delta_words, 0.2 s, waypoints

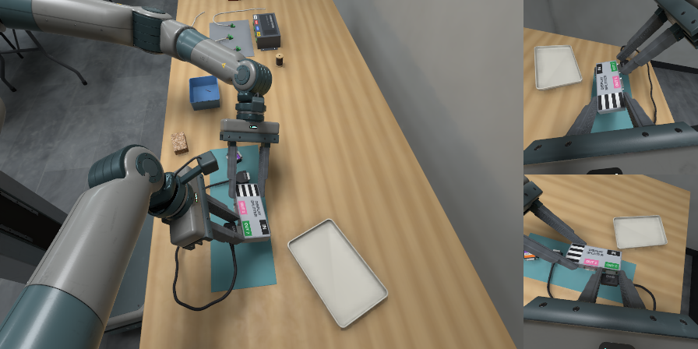R -69 524 205, 44 90 7, 25 -4 -97, 39. L -49 555 306, -7 65 -75, -93 -32 -19, 60. Camera 650, -2 84 54, 100 2 0

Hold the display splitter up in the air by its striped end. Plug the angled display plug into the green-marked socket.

R right 5 down 1 near 1 tipaway 1 ccw 2 tipright 1 close 10 L left 6 up 3 near 2 tipnear 1 cw 3 close 10
